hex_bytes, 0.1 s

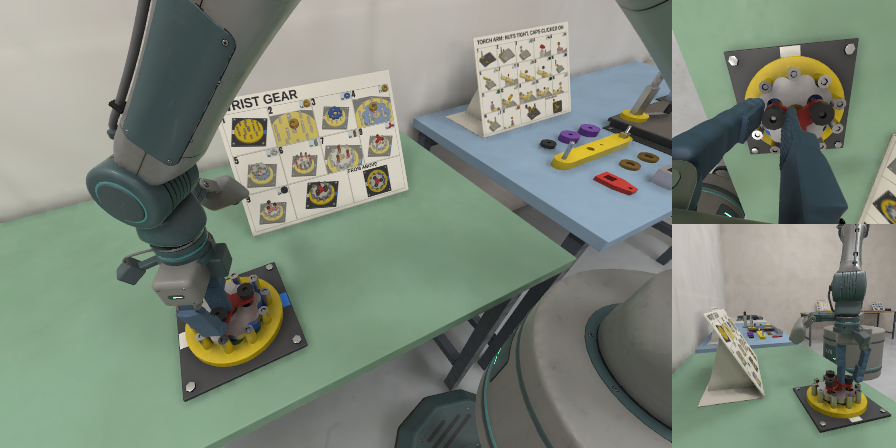R -201 421 254, -1 100 0, -5 0 100, 26. Camera 499, -2 69 72, 100 4 0

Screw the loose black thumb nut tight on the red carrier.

8008008008027FE80B8C4
